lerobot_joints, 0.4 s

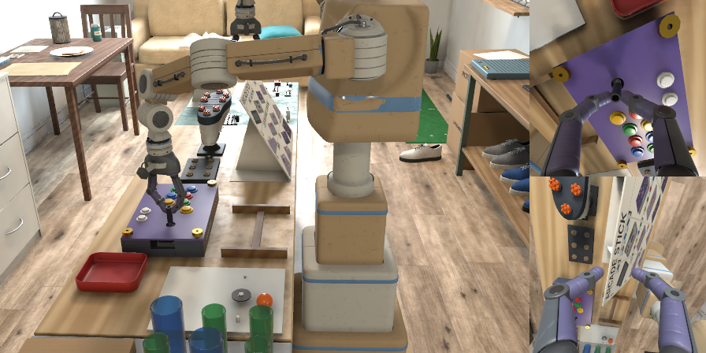R joints 141 48 -123 129 -75 29 -22, 302 -316 331, 0 0 -100, -99 -14 0, 38, tips 0 -27 146, 0 27 147. L joints 89 4 -119 55 -67 16 -56, 466 174 103, -4 1 -100, 94 -34 -4, 9, tips 0 11 146, 0 -15 146. Torso joints 590. Base. Camera 157 1364 749, 5 -90 -43, -100 -5 -2
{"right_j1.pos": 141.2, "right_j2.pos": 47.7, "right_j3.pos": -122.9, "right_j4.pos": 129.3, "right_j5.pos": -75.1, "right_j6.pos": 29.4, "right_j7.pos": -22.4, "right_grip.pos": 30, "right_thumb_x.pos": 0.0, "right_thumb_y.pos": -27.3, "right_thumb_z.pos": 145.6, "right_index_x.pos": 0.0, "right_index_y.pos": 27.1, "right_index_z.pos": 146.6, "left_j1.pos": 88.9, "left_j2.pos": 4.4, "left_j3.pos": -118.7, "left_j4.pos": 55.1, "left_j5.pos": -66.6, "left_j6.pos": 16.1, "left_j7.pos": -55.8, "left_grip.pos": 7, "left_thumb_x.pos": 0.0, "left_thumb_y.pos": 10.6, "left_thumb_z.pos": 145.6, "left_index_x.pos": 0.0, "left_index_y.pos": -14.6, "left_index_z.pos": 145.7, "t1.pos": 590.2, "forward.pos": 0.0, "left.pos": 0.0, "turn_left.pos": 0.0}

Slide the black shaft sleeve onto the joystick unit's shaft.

{"right_j1.pos": 141.2, "right_j2.pos": 47.7, "right_j3.pos": -122.9, "right_j4.pos": 129.3, "right_j5.pos": -75.1, "right_j6.pos": 29.4, "right_j7.pos": -22.4, "right_grip.pos": 30, "right_thumb_x.pos": 0.0, "right_thumb_y.pos": -27.2, "right_thumb_z.pos": 145.9, "right_index_x.pos": 0.0, "right_index_y.pos": 26.7, "right_index_z.pos": 146.8, "left_j1.pos": 86.1, "left_j2.pos": 2.9, "left_j3.pos": -120.2, "left_j4.pos": 51.5, "left_j5.pos": -64.5, "left_j6.pos": 16.0, "left_j7.pos": -56.8, "left_grip.pos": 0, "left_thumb_x.pos": 0.0, "left_thumb_y.pos": 2.5, "left_thumb_z.pos": 141.8, "left_index_x.pos": 0.0, "left_index_y.pos": -3.0, "left_index_z.pos": 141.1, "t1.pos": 590.3, "forward.pos": 0.1, "left.pos": 0.0, "turn_left.pos": 0.0}
